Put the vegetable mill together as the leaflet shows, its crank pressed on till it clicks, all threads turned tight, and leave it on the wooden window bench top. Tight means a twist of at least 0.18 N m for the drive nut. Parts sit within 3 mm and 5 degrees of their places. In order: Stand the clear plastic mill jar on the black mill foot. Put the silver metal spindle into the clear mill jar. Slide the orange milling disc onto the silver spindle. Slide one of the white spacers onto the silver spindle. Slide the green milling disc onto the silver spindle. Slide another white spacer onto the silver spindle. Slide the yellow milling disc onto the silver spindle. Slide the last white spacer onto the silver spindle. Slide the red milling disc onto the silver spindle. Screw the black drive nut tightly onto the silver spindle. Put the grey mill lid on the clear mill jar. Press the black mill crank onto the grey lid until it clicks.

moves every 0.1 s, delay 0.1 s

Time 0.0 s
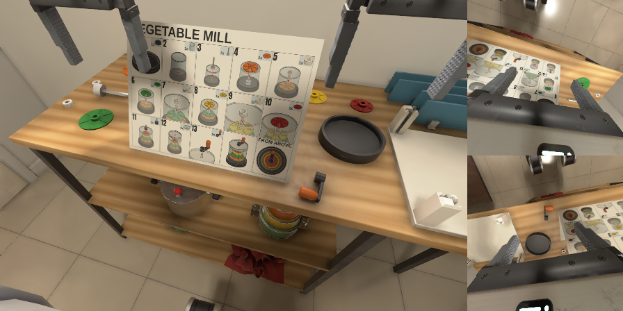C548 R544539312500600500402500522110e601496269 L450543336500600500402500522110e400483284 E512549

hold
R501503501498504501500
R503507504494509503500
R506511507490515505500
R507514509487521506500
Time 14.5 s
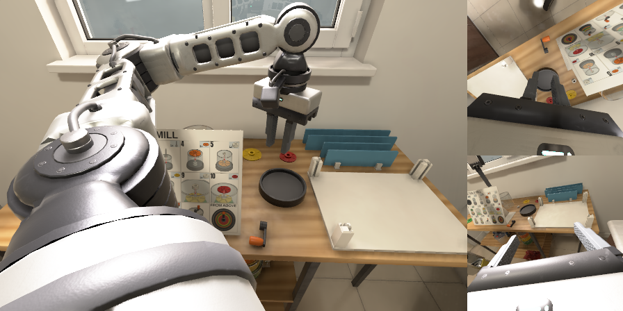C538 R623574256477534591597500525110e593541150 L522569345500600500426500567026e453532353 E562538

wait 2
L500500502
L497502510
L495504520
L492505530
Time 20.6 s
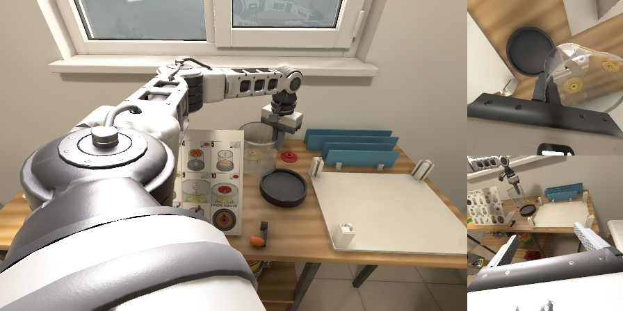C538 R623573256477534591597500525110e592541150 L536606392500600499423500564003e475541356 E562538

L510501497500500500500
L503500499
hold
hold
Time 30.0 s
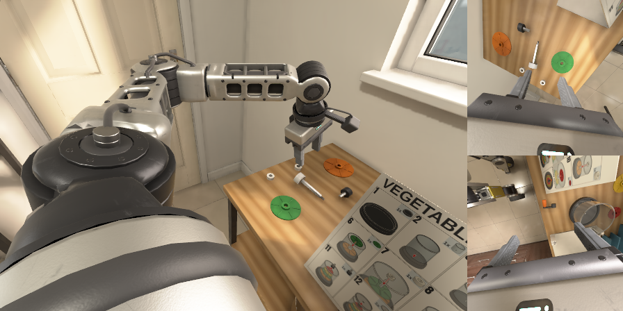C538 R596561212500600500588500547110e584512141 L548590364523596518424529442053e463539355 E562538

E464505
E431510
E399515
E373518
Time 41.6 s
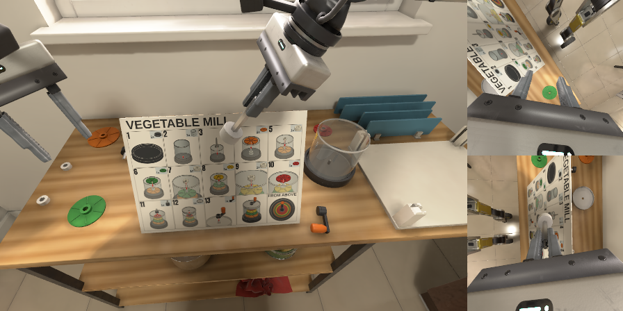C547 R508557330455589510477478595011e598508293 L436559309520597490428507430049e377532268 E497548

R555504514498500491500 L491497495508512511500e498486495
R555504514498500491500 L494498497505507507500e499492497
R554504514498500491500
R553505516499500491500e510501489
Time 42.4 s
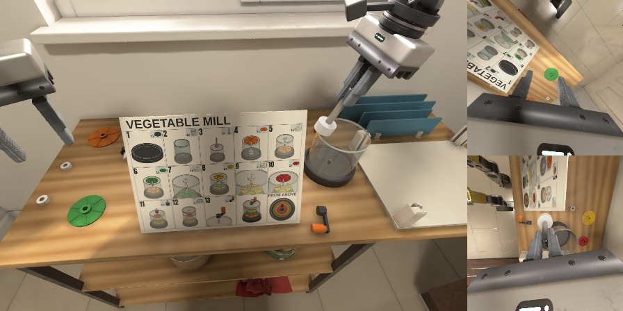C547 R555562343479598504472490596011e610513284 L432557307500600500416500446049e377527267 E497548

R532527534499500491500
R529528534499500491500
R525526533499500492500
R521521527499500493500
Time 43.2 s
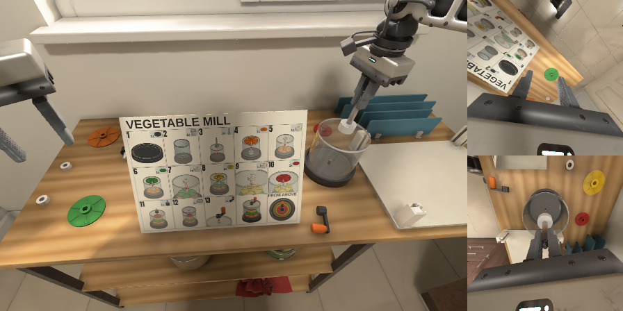C547 R577581366500600500471500596011e597519297 L432557307500600500416500446049e377527267 E497548

R500499500500500500500
hold
R499504500
R499512500
R500520499e500505501
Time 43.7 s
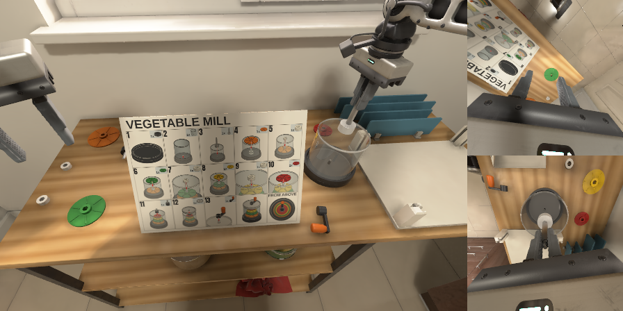C547 R577582366500600501471499596011e597520297 L432557307500600500416500446049e377527267 E497548

R501527499e499507502
R500530500
R500532500
R500532500
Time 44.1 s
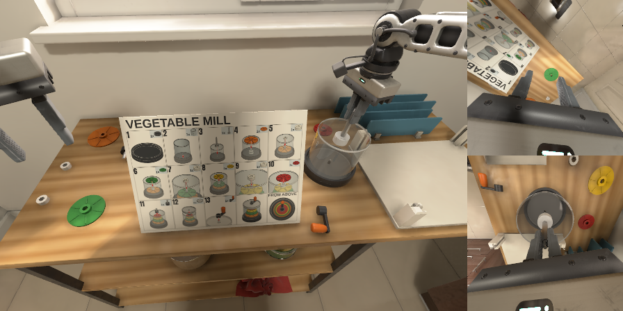C547 R577592366500600500471500596011e597523298 L432557307500600500416500446049e377527267 E497548

R500532500
R500530500
R500528500
R500523500
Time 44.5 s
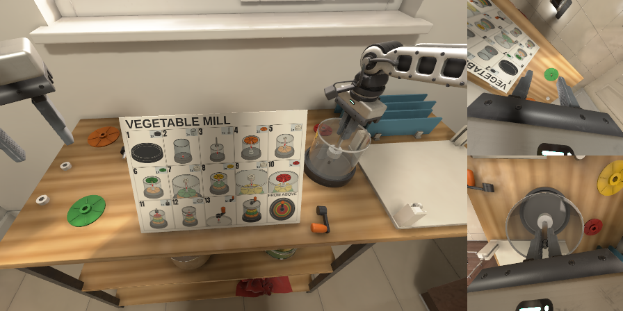C547 R577608366500600500471500596011e595530300 L432557307500600500416500446049e377527267 E497548

R500518500
R500513500
R500510500
R500507500
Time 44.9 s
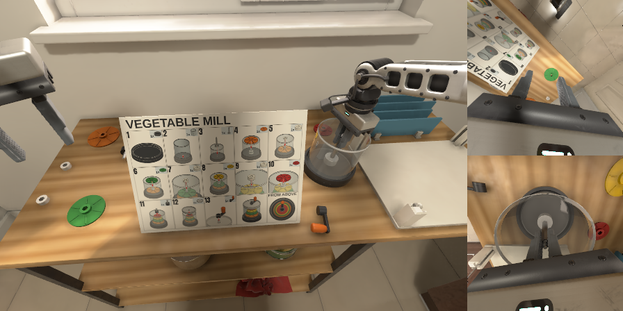C547 R577615366500600500471499596011e594534301 L432557307500600500416500446049e377527267 E497548

R500505500
R500504500
hold
R500503500
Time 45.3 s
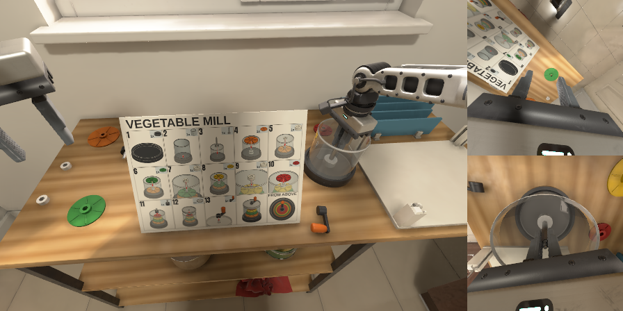C547 R577617366500600501471500596011e593536301 L432557307500600500416500446049e377527267 E497548

hold
hold
R500503500500500500519
hold
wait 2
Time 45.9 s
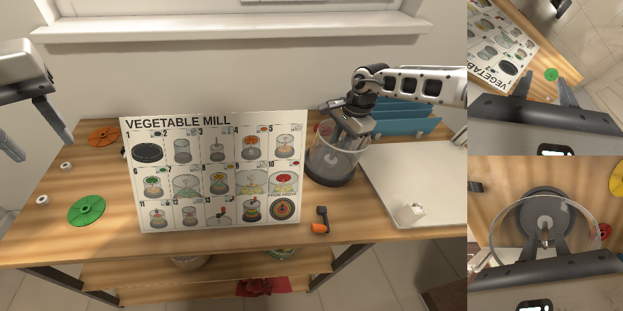C547 R577618366501600500471500596030e593536301 L432557307500600500416500446049e377527267 E497548

R500494500
R500485500
R500476499
R500469496500502500500
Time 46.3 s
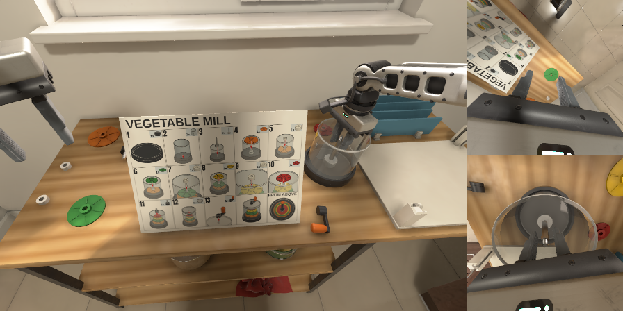C547 R577615366500600501471500596030e594534301 L432557307500600500416500446049e377527267 E497548

R498468490500506500510
R497472480500512500500
R495480468499520500500e523482480
R493488458499527501500e526484475
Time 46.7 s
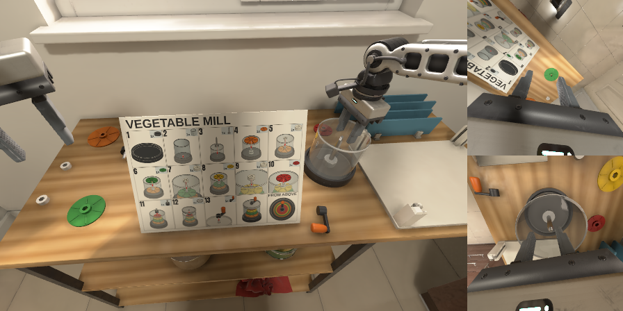C547 R576602362500600501480499598040e600527296 L432557307500600500416500446049e377527267 E497548

R492493453500529501500
R492496454500529500500
R493497461499524500500
R495498471499518500500
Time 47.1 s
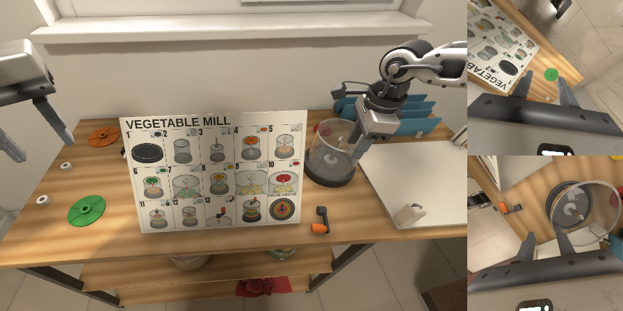C547 R573598345500600501516499599040e611522285 L432557307500600500416500446049e377527267 E497548

R497499483499511500500
R499500493499505500500
hold
hold
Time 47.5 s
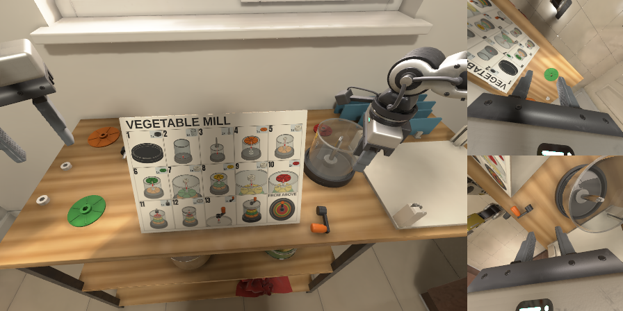C547 R571597334500600500539500592040e614522280 L432557307500600500416500446049e377527267 E497548

B499500500
B494500506
B484500516
B473499527
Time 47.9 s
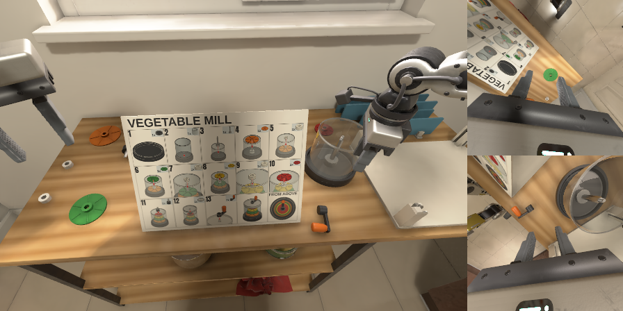C547 R571598334500600500539500592040e615522280 L432558307500600500416500446049e377527268 E497548

R498499499 L499499497 B462499537
B452498546
L499500498 B445497554
B440497560
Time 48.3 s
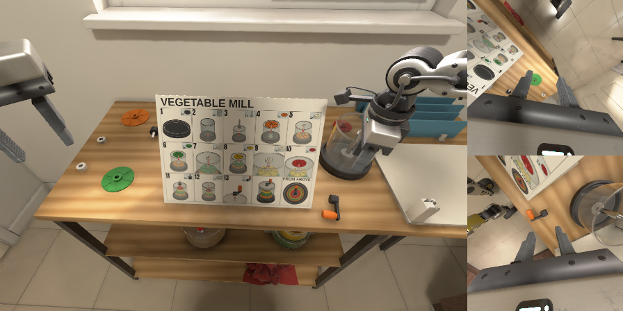C547 R571598334500600500539500592040e615522281 L432558307500600500416500446049e378527272 E497548

B437497564
B435496565
B435496564
B437496562
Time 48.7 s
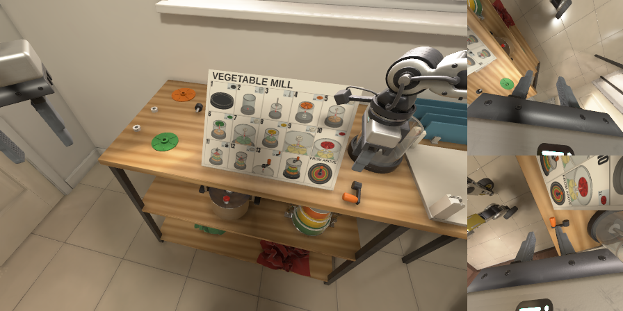C547 R571598334500600500539500592040e616522281 L432558307500600500416500446049e378527273 E497548

R500500500 B442496558
L500500501 B449497552
B457498544
B466499534
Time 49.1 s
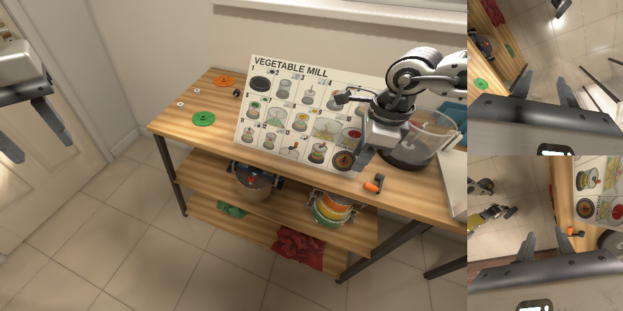C547 R571597335500600500539500592040e614522281 L432557307500600500416500446049e377527267 E497548

R501500501 L501500502 B476500523
B487500512
R502501501 B499500505
B508500506
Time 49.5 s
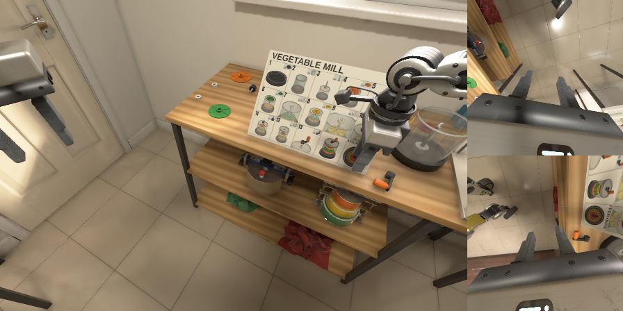C547 R571597335500600500539500592040e614522281 L432557307500600501416500446049e377527268 E497548

R500501501 B516500513
B524501521
B531501527
R499501502 B538501533
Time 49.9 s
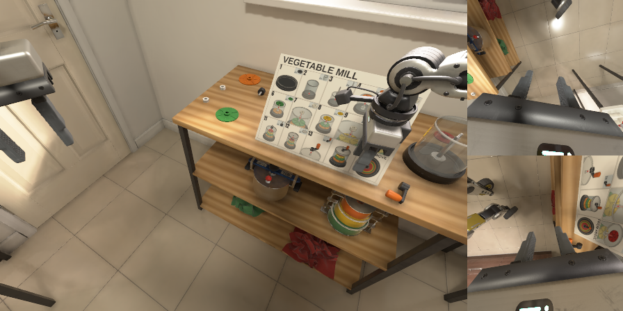C547 R571597334500600500539500592040e615522278 L432557307500600500416500446049e377527267 E497548

B545501539
B551502544
L499501501 B556503549
B561503553
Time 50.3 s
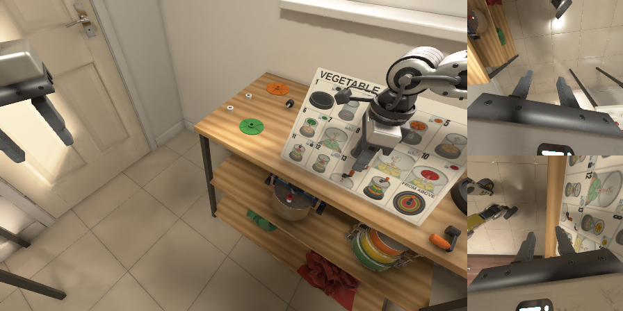C547 R571598334500600500539500592040e615522275 L432557307500600500416500446049e377527266 E497548

R499500500 B564503556
B567504558
B569504560
B570504561
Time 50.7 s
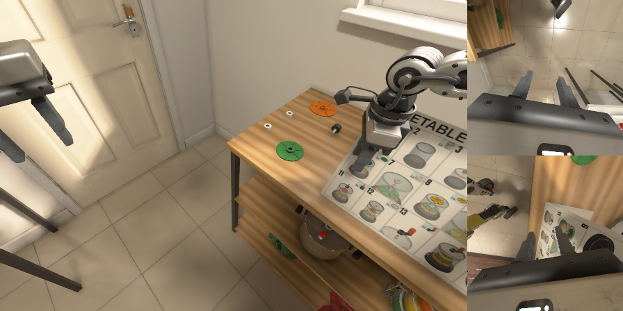C547 R570598334500600500539500592040e614522281 L432557307500600500416500446049e376527267 E497548

B570504561
B570504560
L499500499 B568504558
B564503555
